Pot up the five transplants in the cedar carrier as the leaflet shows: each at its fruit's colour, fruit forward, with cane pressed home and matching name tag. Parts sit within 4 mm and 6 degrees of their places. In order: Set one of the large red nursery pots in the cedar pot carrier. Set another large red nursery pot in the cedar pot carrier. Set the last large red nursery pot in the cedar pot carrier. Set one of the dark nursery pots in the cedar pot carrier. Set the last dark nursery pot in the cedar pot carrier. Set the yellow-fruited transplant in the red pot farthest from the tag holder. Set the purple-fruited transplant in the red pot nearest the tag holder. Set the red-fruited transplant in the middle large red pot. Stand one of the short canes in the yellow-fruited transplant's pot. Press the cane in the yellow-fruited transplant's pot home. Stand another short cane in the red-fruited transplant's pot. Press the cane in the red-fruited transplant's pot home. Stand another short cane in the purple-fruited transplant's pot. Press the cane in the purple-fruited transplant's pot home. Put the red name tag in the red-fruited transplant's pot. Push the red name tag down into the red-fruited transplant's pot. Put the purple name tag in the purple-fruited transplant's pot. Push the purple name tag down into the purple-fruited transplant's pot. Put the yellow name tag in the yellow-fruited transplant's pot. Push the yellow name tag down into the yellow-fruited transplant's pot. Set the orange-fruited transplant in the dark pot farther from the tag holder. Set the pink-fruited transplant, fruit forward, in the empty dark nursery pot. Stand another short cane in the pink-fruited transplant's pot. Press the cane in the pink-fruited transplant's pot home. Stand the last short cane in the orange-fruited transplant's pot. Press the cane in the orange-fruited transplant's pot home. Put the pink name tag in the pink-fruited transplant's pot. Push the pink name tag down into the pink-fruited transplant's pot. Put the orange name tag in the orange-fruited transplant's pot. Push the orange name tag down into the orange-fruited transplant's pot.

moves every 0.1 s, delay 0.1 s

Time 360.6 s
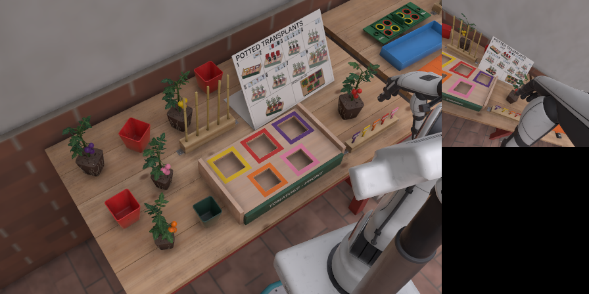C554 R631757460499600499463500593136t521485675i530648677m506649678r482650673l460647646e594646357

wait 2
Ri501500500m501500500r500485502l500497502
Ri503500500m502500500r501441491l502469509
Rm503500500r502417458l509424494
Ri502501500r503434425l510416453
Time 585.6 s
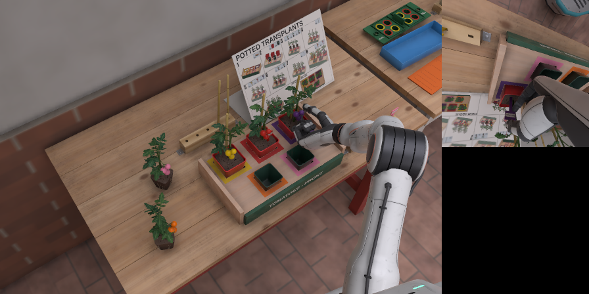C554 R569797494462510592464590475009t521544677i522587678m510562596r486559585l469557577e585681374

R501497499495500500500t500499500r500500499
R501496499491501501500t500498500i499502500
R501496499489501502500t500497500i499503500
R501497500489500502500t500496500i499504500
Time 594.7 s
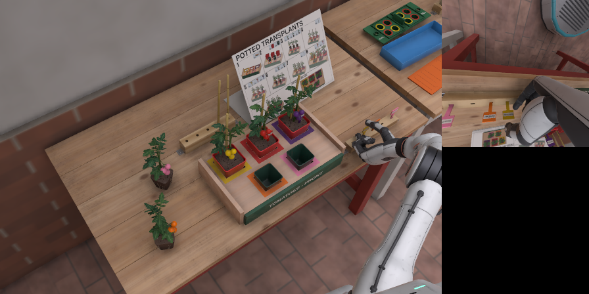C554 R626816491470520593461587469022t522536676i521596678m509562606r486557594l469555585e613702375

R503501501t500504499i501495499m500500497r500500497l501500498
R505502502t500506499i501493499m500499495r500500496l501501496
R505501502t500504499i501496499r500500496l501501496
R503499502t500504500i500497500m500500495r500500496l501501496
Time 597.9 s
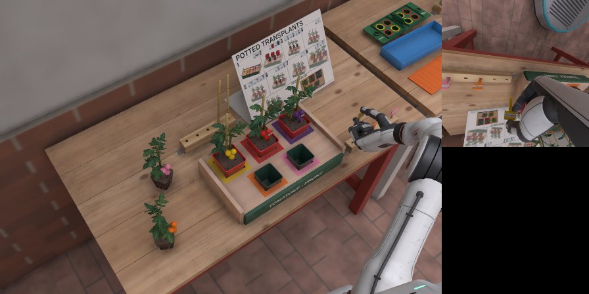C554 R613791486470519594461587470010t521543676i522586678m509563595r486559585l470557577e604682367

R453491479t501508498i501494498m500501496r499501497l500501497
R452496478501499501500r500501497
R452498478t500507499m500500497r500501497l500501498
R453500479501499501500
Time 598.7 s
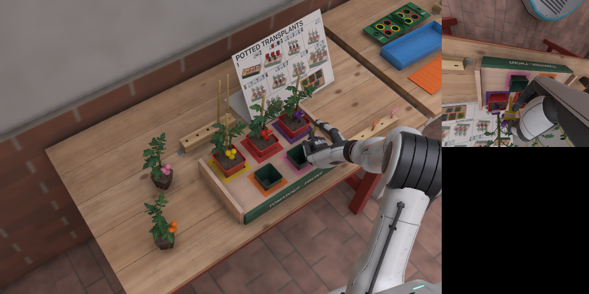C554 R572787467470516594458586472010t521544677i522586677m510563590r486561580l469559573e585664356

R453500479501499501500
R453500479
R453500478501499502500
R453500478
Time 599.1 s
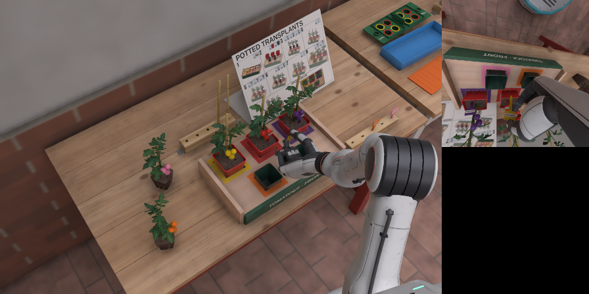C554 R554787459470514594457586473010t521544677i522586677m510563590r486561580l469559573e575660352

R453501478501499501500
R455502479501499501500
R458502481
R467502485
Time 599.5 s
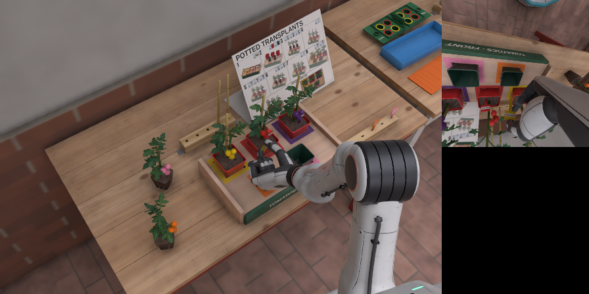C554 R531788449470512595456586475010t521544677i522586677m510563590r486561580l469559573e566657349

R477502489500499501500
R490501494
R497500498t501506498i500495499r500501499
Rr500501500
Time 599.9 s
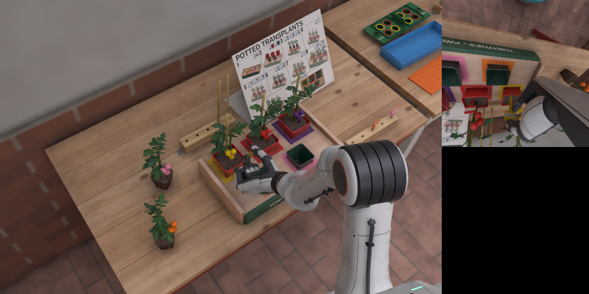C554 R523789445470512595455586475010t521544677i522586677m510563590r486561580l469559573e561657347

Rt501503499i500497499m500500503r500499502l501499502
Rm500499504r500498504l501498503
Rm499499505l501498503
Rr500499503l501499503
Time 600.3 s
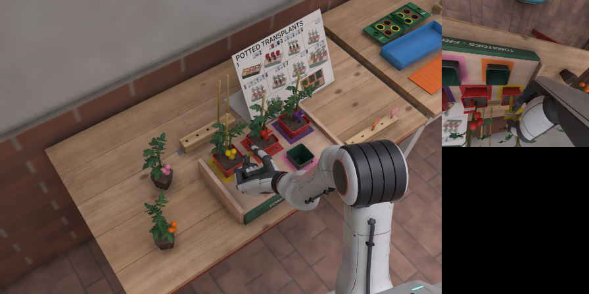C554 R523789445469512594455586475010t522544676i522587678m510563593r486559583l469558575e561657348

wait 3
Rm500500502
R501499500
hold
hold
R501499499
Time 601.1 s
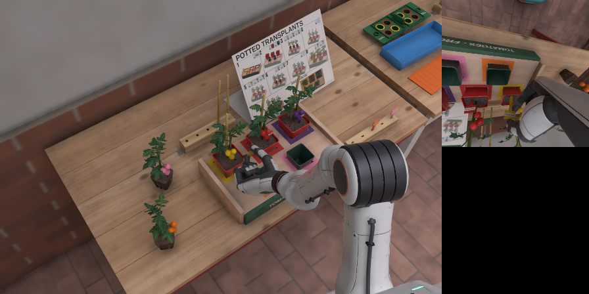C554 R523789446469512594455586474009t522544676i522587678m509562596r486559585l469557577e561657348

hold
R500500501
R494502508501501501500
R488505516
R485507519501501501500
R486507518i501495499
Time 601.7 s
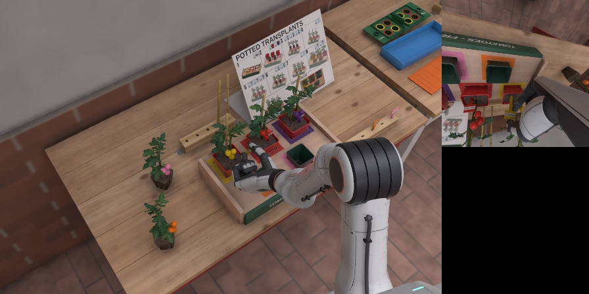C554 R520790449470511595454586476009t522544676i522587678m509562596r486559585l469557577e560659351

R491508510500501500500t500504499m500501500
R495509502t500505499i501494499m500501498r500501499l501501499
R498508498t500506499i500493499m500501497r500501498l500501498
R499505499t500503499i500496499m500500498
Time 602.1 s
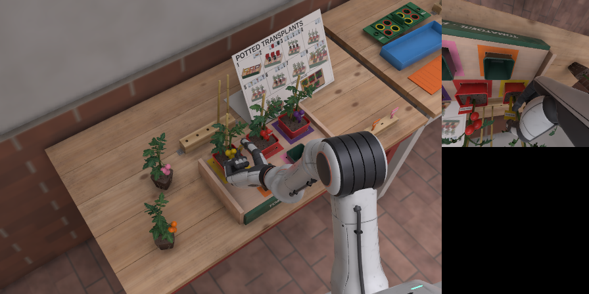C554 R516794455472510595454586477009t522544676i522587678m509562596r486559585l469557577e556663356

R499502499m500500501r499500500l501500500
Rl501499501
Rm500500502r500499502l501499502
R501499499
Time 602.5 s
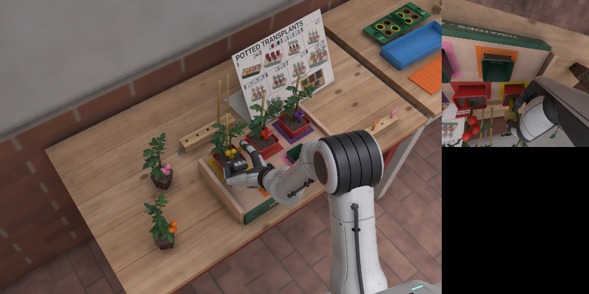C554 R515796455472510595454586477010t521544676i522587678m509563595r486559585l470557577e555664358

hold
R500500499501500499500
R498501499501500498500
R498501498500500498500
hold
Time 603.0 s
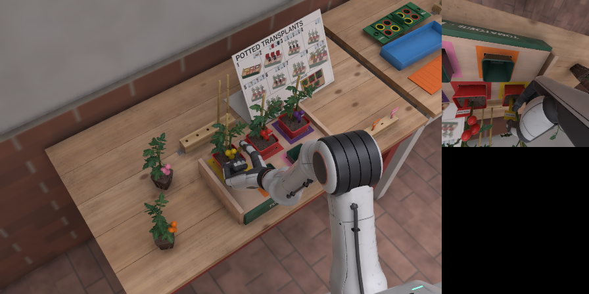C554 R515796455472510595455586477010t521544676i522587678m509563596r486559586l470557578e555665358

R501499499
hold
hold
R499499500501499497500
R497500499501499493500
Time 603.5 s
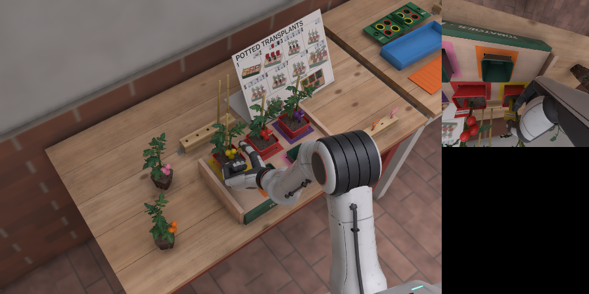C554 R515796454472511595456587477010t521544676i522587678m509563596r486559586l470557578e555664358

R494501499500499490500
R493502499500499489500t500503500
R496500499500500493500t500501500i500499500
R499498498499501498500t500500499i500501501
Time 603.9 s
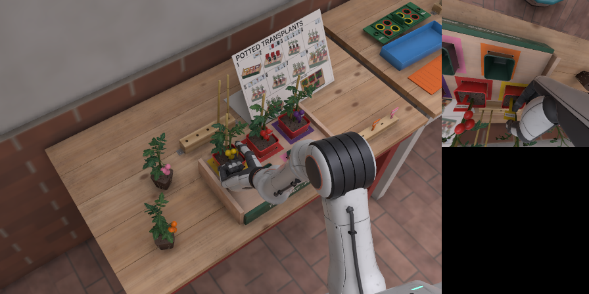C554 R512798454471514595470593477010t521542677i522585677m509563596r486559586l470557578e552664356

R501497499495501502500t500500499i500503500
R501496500490500503500t500498500i500503500
R503496501489501503500
R504497500489501503500i499502500
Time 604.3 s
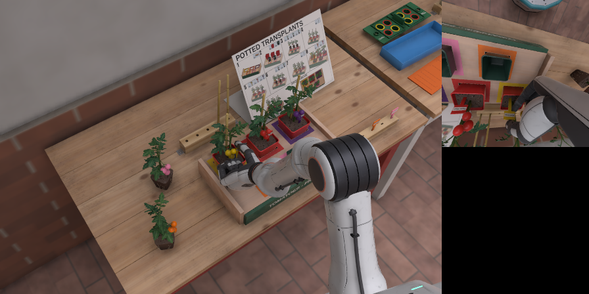C554 R512797454472522593468589469013t521541676i522589678m509563596r486559586l470557578e553662354

R503497500490501503500t500501500i499503500m500500503r500500503l500500502
R503497501490501503500t500500501i499503500m500498505r500498504
R502498500491500503500t500500501m500498505r500498504l500500502
R499501498492501503500t500499500m500499504r500500503l500500502
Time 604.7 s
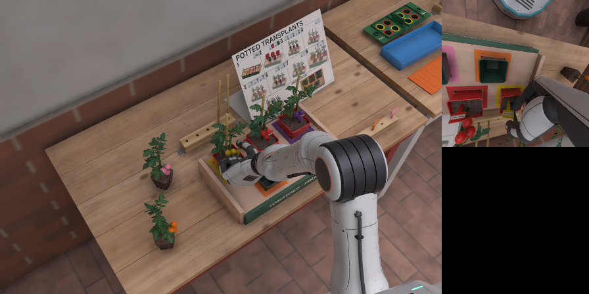C554 R513797454472535589463582456014t521541677i522592678m509561600r486557589l469557580e555661353

R496503497494501502500m500500503r500500503l500500502
R495504496494501501500m499501503r500500503l500500502
R496504496494501502500l501500502
R497504497495501502500
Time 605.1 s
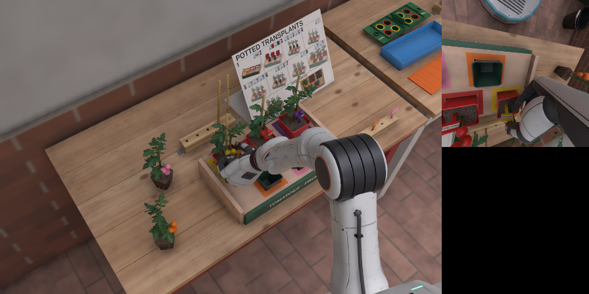C554 R511799453472543586461576449016t521539677i522593678m509561604r486557593l469557582e555661353

R499502496496501501500t501497500i500504500m500501501l501499501
R503496493497500501500t501495500i500505500l500499501
R506491489t501496500m500500501l500499501
R509489486t500497500
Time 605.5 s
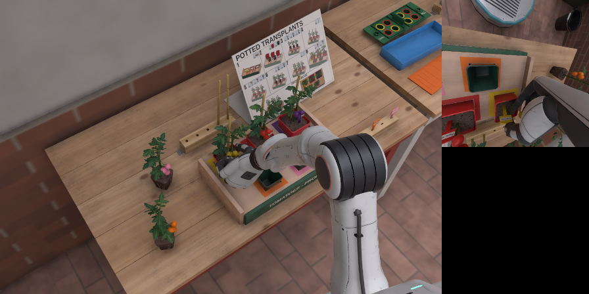C554 R511799450472548583459573445023t521535677i522597678m509562605r486557593l469556584e555661353

R509492484
R507495487t500501500
R504498492
hold
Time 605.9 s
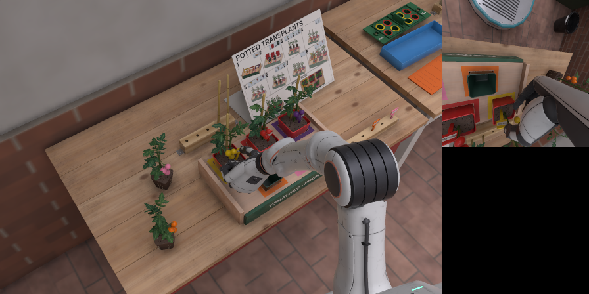C554 R515796445472548583459572445025t521534677i522597678m509562606r486557593l469555584e558658348

R501499499
hold
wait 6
R504500508
R506501516
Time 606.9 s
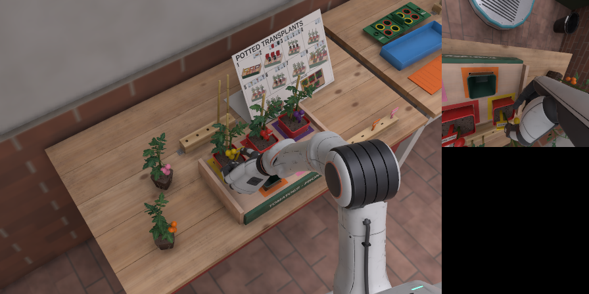C554 R515796444472548583459573445024t521534677i522597678m509562606r486557593l469555584e558657348

R502501517
R496500512
R493499510
R493499509t500503500i500498500
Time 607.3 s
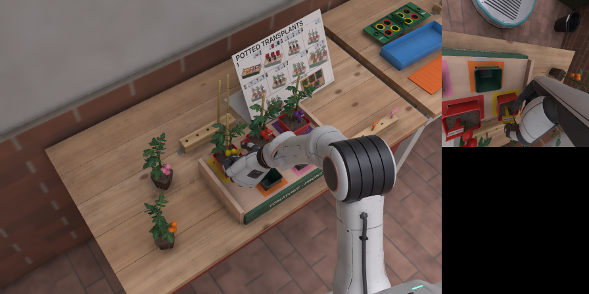C554 R515797451472548583459572445024t521534677i522598678m509562606r486557593l469555584e558660352

R496501505t500506500i500495500
R499502501t500501500i500499500
R500502498t500504499i500496499m500500499r500500499l501500499
R499501498t499502500i499498500m500501500r500500501l501500501
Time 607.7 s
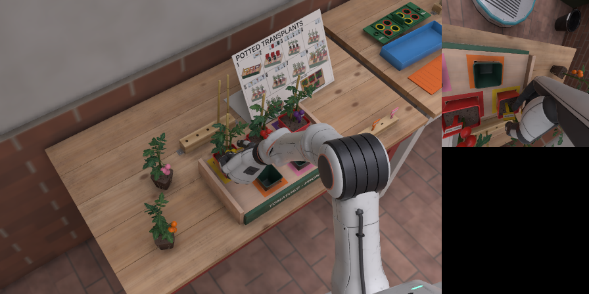C554 R513798454472548583459573445018t522538677i522595678m509561605r486557593l469555584e556661354

R498502497t500503500i500497500r500501500l501500500
R498501497t500506499i500495499m500500496r500501497l500501497
R498501497t500501500i499500500m500500501r499500500l500500501
R498501497t500499500r500499501l500500502
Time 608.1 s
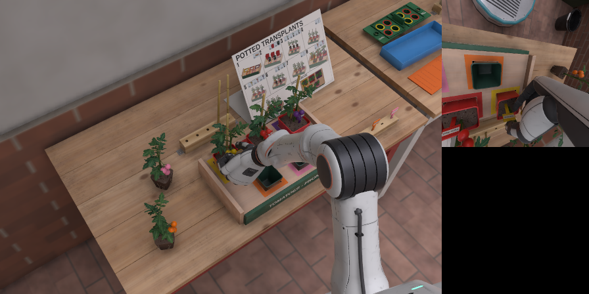C554 R512799453472548583459573445014t521541676i522591678m509562604r486558593l470556583e556662354

R498502497r500500502
R498502497t501499500
R499502497
R500502497t501498500i500503500
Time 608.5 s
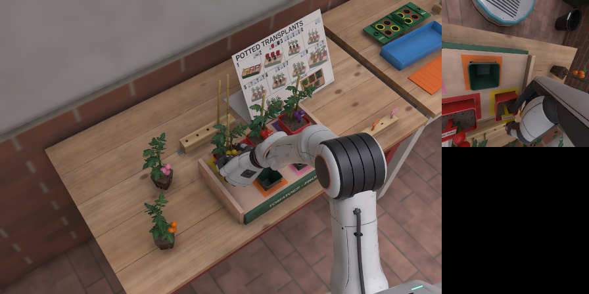C554 R511800452472548583459573445017t520539677i521593678m509562606r486557594l470556585e555662354

R503497495t501496500i500505500
R506491491t502496500i501504500m499500500
R508488486
R508491483i499501500
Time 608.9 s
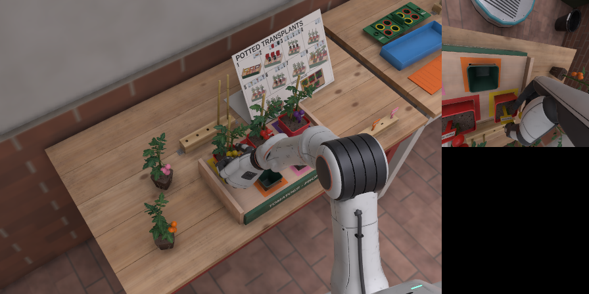C554 R512799450472548583459573445024t521534677i522597678m509562606r486557594l470556585e556661352

R507495487t500501500i499501500
R505497492t499501500
R503499495
hold
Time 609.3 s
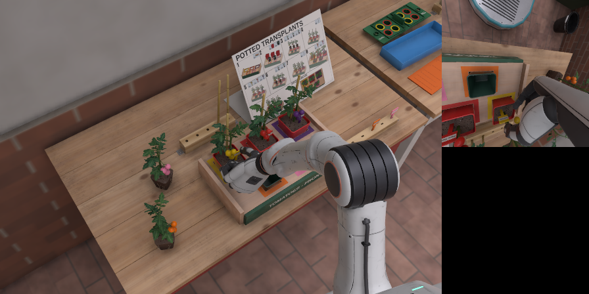C554 R515796444472548583459573445025t522534677i522598678m508562606r486557594l470556585e558658348

Rt500501500
hold
R502498498t500499500i500502500
R506493488t500498500
R510487476
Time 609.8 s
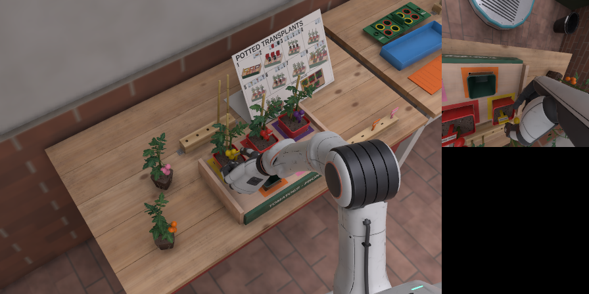C554 R515796444472548583459573445024t521535677i522598678m508562606r486557594l470556585e558657347

R512479466501499499500i500501500
R511473463503496499500
R503476472505491498500
R495483484507487496500
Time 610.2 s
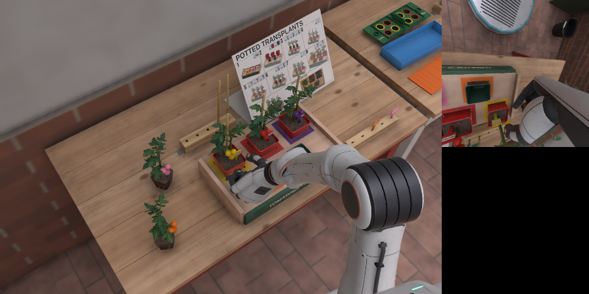C554 R519787431470546584461574445027t521533677i522600678m508562606r486557594l470556585e562650332

R489488494508485495500
R488490499508485496500
R487492501508485496500i499500500m501500500
R486492502508485496500
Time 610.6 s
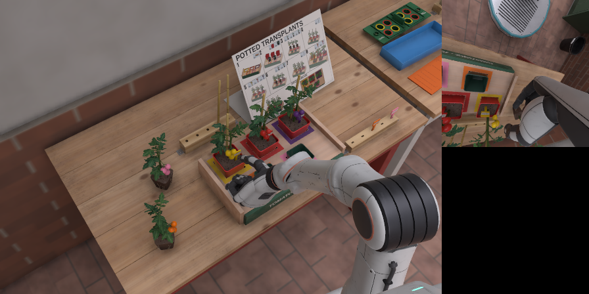C554 R515781426455539580478582448027t521533677i522600678m508562606r486557594l470556585e564648326

R486492502509484496500
R487492502509484496500
R487493501508485496500
R487493501508485496500
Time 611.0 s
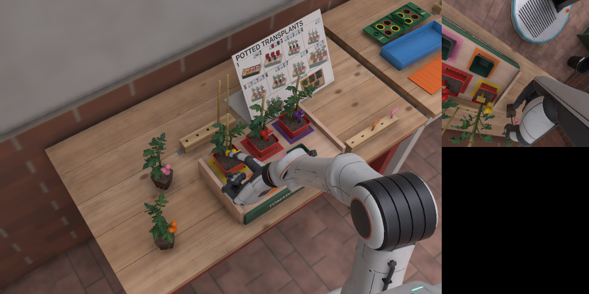C554 R507777427438532572495590456027t521533677i522600678m509562606r486557594l470556585e563649326

R487493500509485496500
R487492500509485496500
R487492500509485496500
R488493499509485497500
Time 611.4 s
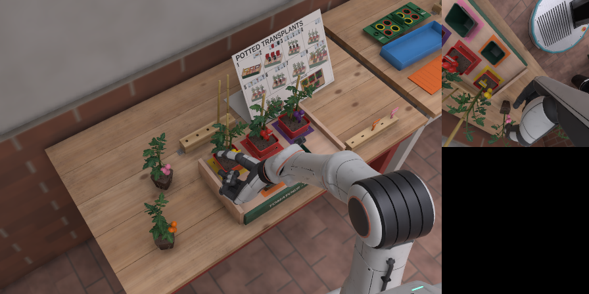C554 R501775427426528561508594467027t521533677i522600678m509562606r486557594l470556585e562649327

R488493498509485497500
R488493498509485497500
R488493498509485496500
R488494497509485496500
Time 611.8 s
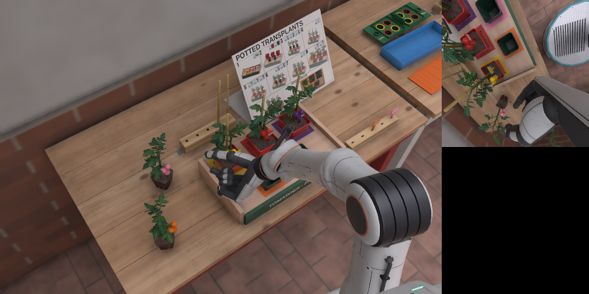C554 R494771425414524544520597486027t521533677i522600678m509562606r486557594l470556585e562649328

R489494496509485497500
R489494496510485497500
R489494496510485497500
R489494495509485497500
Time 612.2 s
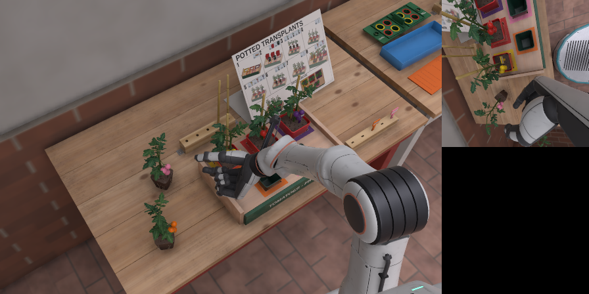C554 R488769423407524527527596505027t521533677i522600678m509562606r486557594l470556585e561650329

R489494495509485497500
R489494495510485497500
R490494494510485498500
R491494495510485498500
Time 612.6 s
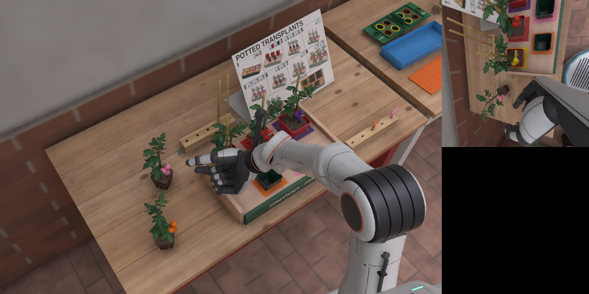C554 R483767420404526508528593526027t521533677i522600678m509562606r486557594l470556585e560650330

R491495495510485497500
R491496494510485497500
R492495494510486498500
R492495494509486498500
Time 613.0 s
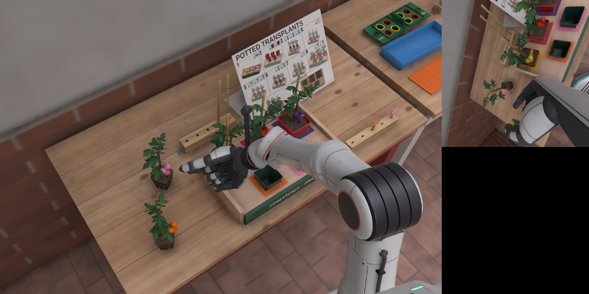C554 R479765417405530492524587543027t521533677i522600678m509562606r486557594l470556585e559650331

R492496493510485498500
R493496493510485498500
R493496494510486498500
R494497494510486498500
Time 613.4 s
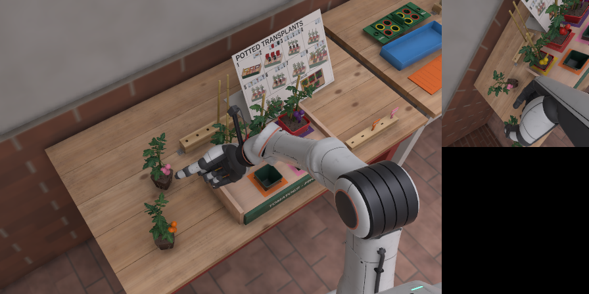C554 R475764414410536475514578560027t521533677i522600678m509562606r486557594l470556585e559651332

R494497493510485498500
R494496493510485498500
R494497493510485499500
R495497493510486499500
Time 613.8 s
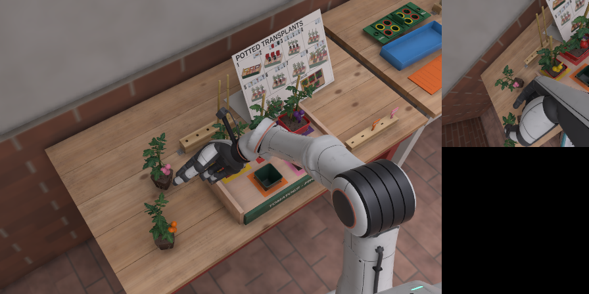C554 R472763410420545460500566575027t521533677i522600678m509562606r486557594l470556585e558651333

R496497493510486499500
R496497494510486499500
R496498494510486498500
R496498494511485498500
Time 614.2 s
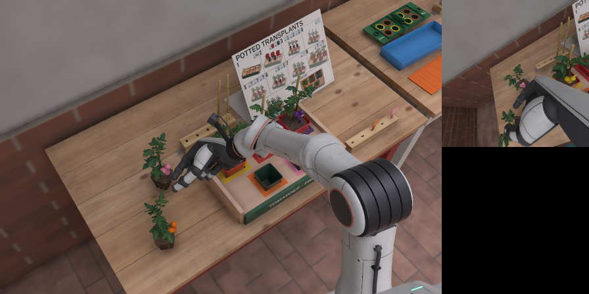C554 R471763407431553451483554583027t521533677i522600678m509562606r486557594l470556585e557651334

R496497494511485499500
R496498495510486499500
R497498495510486499500
R498498495510485500500
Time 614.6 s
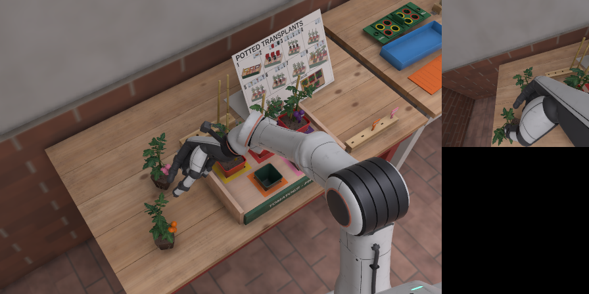C554 R469763404444563446465541584027t521533677i522600678m509562606r486557594l470556585e556652334

R498498495510485500500
R498499495510486499500
R498499496511486499500
R498499496511485500500
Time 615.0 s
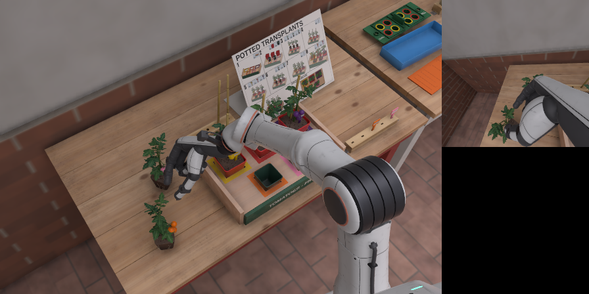C554 R469763402455571446449529581027t521533677i522600678m509562606r486557594l470556585e555652335

R499499496510485500500
R499499496510486500500
R498498497510486500500
R498498497510486500500
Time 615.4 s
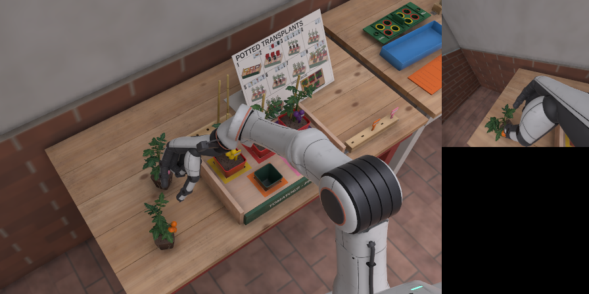C554 R468764401470581451430516569027t521533677i522600678m509562606r486557594l470556585e554652335

R498498497510486500500
R498498498510486500500
R498498499511485500500
R499499499511485500500
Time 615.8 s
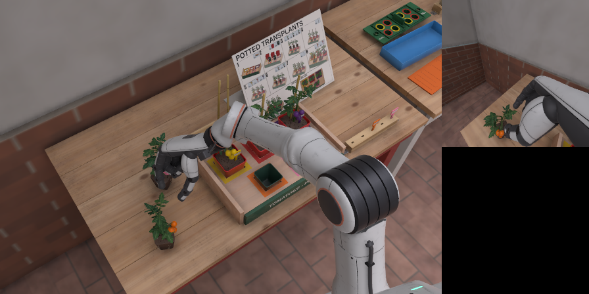C554 R467763401480589459416506554027t521533677i522600678m509562606r486557594l470556585e553653335

R499499498510486500500
R498498499510486501500
R498498500510485501500
R499499500510485500500
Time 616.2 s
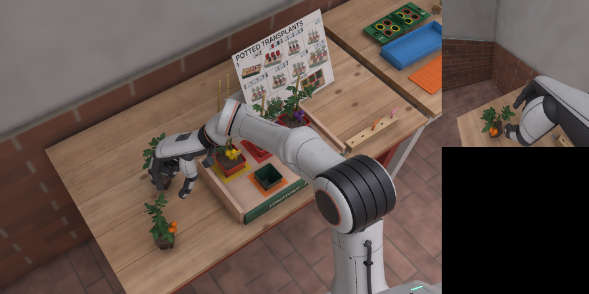C554 R467764401487594469407499536027t521533677i522600678m509562606r486557594l470556585e552653336

R498499501510486500500
R496498503510486501500
R495499504510486501500
R492499507510486501500
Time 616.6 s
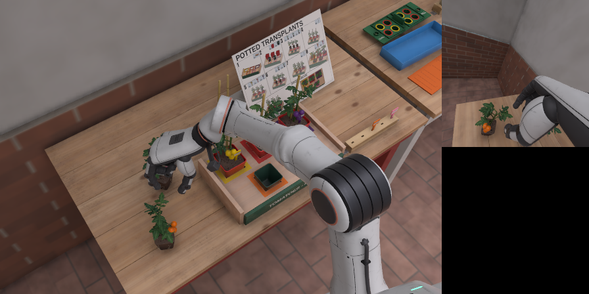C554 R465764403492598484401494511027t521533677i522600678m509562606r486557594l470556585e550654337

R486499513510486501500
R483499518509488500500
R489499513505493500500
hold
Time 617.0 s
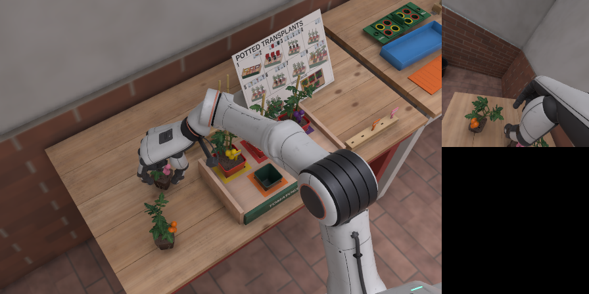C554 R459764409494600497401493489027t521533677i522600678m509562606r486557594l470556585e546657341

R501498499501500501500
hold
R500499500
R495500507
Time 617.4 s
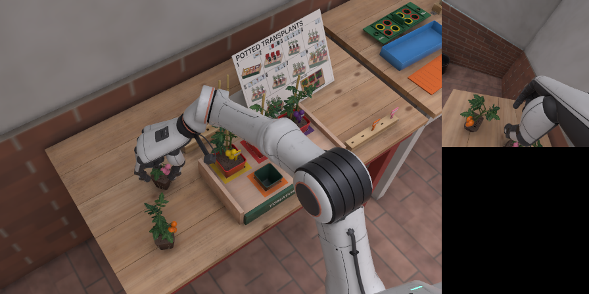C554 R458763410493600499401493487027t521533677i522600678m509562606r486557594l470556585e545657342

R489499512500499500500
R492499509
R498499502
hold
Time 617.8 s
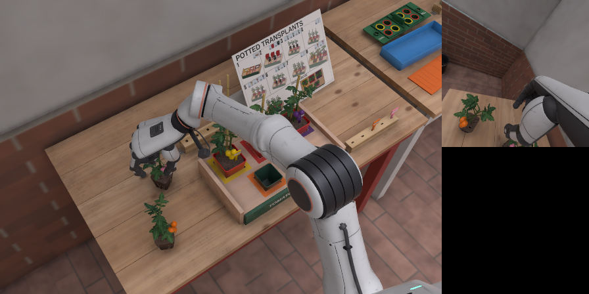C554 R454764414494600498401494486027t521533677i522600678m509562606r486557594l470556585e543660346

hold
R501499500
hold
hold
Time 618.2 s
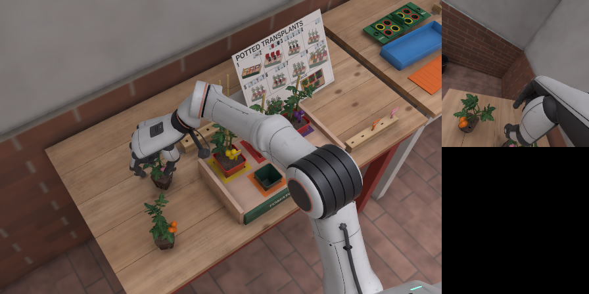C554 R455764414493600499401493486027t521533677i522600678m509562606r486557594l470556585e543660345

hold
hold
R503500487
R504502474501499500500
R505502465501498500500
